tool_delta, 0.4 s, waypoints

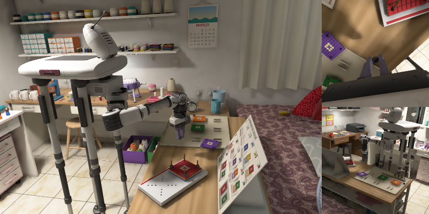R 77 611 1191, 0 100 0, -79 0 -61, 19. Base. Camera 723, -2 34 94, 100 5 0

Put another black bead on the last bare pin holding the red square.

R617581490499500500497 B500500500
